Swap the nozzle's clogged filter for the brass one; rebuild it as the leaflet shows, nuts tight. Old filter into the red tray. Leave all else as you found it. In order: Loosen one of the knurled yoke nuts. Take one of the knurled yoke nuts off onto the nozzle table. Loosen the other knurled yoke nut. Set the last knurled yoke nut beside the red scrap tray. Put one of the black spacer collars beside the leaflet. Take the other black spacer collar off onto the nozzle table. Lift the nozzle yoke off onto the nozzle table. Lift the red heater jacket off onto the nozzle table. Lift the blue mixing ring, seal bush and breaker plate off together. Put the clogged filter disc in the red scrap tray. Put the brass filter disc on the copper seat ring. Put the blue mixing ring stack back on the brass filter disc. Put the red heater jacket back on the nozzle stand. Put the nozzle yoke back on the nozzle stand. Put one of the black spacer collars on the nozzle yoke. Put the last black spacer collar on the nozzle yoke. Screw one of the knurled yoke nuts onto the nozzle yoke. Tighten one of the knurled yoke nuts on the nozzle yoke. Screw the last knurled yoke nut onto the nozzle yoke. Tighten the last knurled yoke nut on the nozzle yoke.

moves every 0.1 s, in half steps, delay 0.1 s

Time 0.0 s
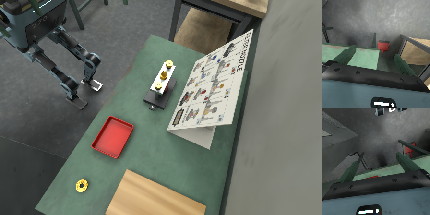C564 R400598366500600500548500588110e349580320 L476617447501600500548500588110e466583521

hold
B504501501
B513502502
B526504504
B539507506
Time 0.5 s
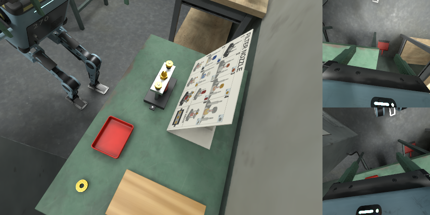C564 R407598364500600500548500588110e355580318 L482616446501600500548500588110e471583520

B549509507
B556510508
B560510509
B560510509
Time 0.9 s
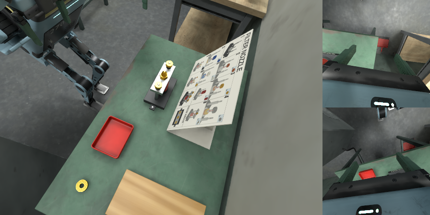C564 R435598358500600500545500589110e382580311 L508617442501600500545500589110e492583515

B558510509
B553510508
B545508507
B534506505
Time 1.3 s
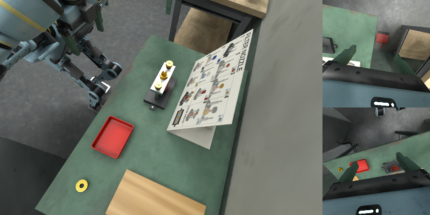C564 R459598353499600500543501590110e408580304 L530617438500600500543500590110e513583511

B522504503
B510502502
hold
hold
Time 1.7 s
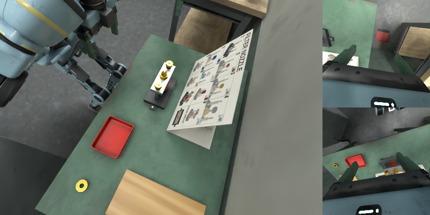C564 R463598352499600500543501590110e415580303 L533617438500600500543500590110e519583511

hold
hold
hold
hold
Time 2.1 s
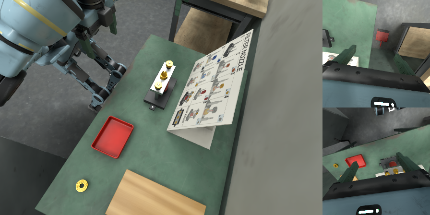C564 R462598352500600500543500590110e415580303 L533617438501600500543500590110e518583511

hold
R518500503500518500460
R537500508500540500460
R546500512500570500460e520478520
R546500512500596500460e512468524
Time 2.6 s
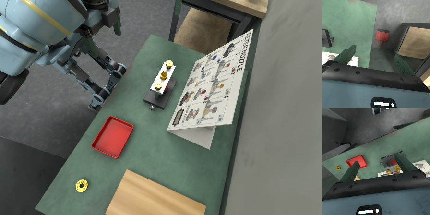C564 R468598353499600500561501579087e418577306 L533617438501600500543500590110e518583511

R546500512500608500468e511468526
R546502512501612498500e512470527
R547504511501612498500e515472526
R547502511500612500500e521478526
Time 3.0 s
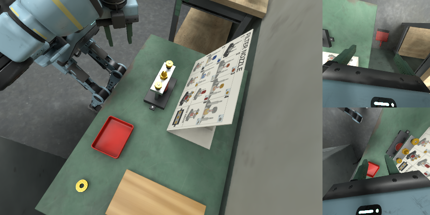C564 R478598356499600500600500509048e421570311 L533617438501600500543500590110e518583511

R547504511500612500500e526484525
R547506511500610500500e526488525
R547506511500610500500e526490525
R546508512500612500500e528492526
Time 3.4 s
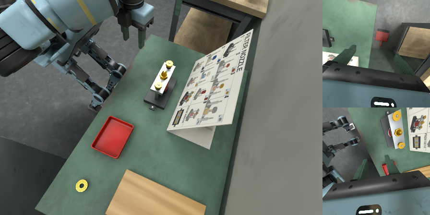C564 R488599358499600500573501432048e427567317 L533617438501600500543500590110e518583511

R544510511500614500500e528492526
R546510509500614500500e527492528
R546512509500612500500e526490529
R546514512500612500500e527492530
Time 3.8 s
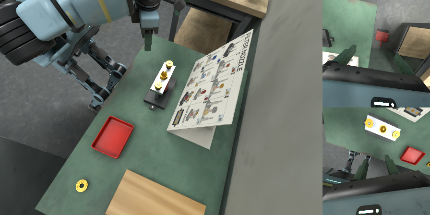C564 R498602361499600500496500400048e433565324 L533617438501600500543500590110e518583511

R544514511500612500500e527494530
R544518511500612500500e527496530
R543520510500612500500
R540524510500612500500
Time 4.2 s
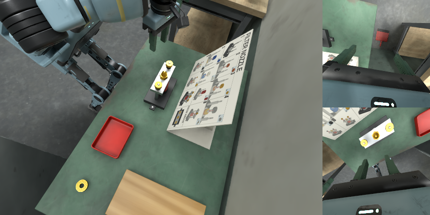C564 R508605363500600500422500437048e440564331 L533616438501600500543500590110e518583511

R538526509500610500500
R536530509500612500500
R530536507502612501500
R525540506500606500500
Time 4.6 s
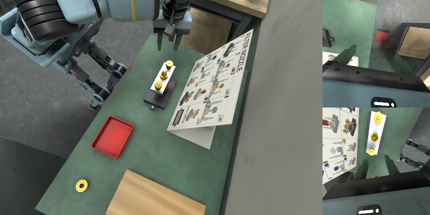C564 R517613365500600500404500527048e444564337 L533617438501600500543500590110e518583511

R518542503500574500500e516514502
R509540502500538500500e515526484
R503526500500516500500
R502508501
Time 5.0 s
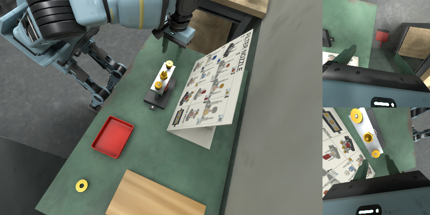C564 R519620366500600500420500560048e447567337 L533617438501600500543500590110e518583511

hold
R500500500
hold
hold
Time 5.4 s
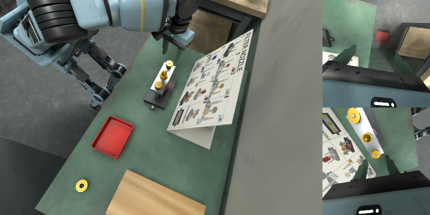C564 R519621366500600500420500560048e447567337 L533617438501600500543500590110e518583511

hold
R500514500500510500500e504510491
R501528498500520500500e508520483
R501538498500526500500
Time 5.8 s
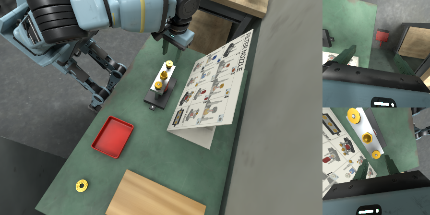C564 R519623366500600500424500564048e448569335 L533616438501600500543500590110e518583511

R502542501500526500500
R500540500500516500500
R500534500
R500520500
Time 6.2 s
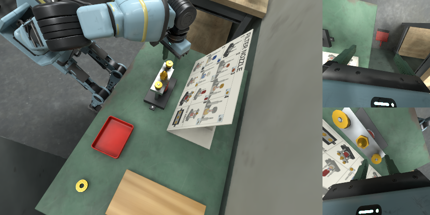C564 R520632366500600500434500575048e449571333 L533617438501600500543500590110e518583511

hold
hold
R500500500500500500470
hold
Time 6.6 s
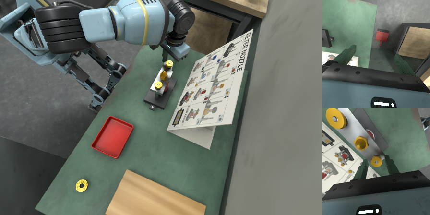C564 R520633366500600500434500575034e449572333 L533617438501600500543500590110e518583511

hold
hold
hold
hold
R501498498500456500500
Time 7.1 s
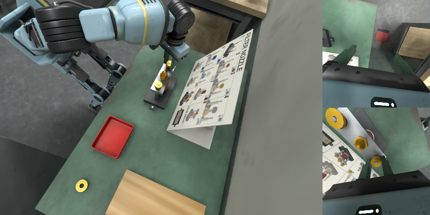C564 R520633366500600500431500572029e449572333 L533617438501600500543500590110e518583511

R501498498500410500500e510534477
R502498497500392500500
R502498497500392500500
R502498497501392498500
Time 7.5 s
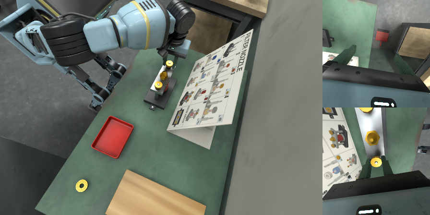C564 R519633366500600500401500511029e451578329 L533616438501600500543500590110e518583511

R502498497501392498500
R502498497500392497500
R502498497500392497500
R502498497500390497500
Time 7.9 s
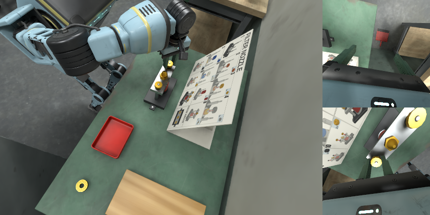C564 R519633366499600500424499435029e452583327 L533616438501600500543500590110e518583511

R502498497500392497500
R502498497500392497500e502512494
R502498497501392498500
R502498497501392498500
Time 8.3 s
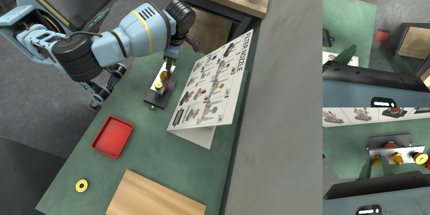C564 R519633366499600499506500400029e454587326 L533616438501600500543500590110e518583511

R502498497501392498500e500504497
R501498498501392498500
R501498498501392498500
R501498498501390498500
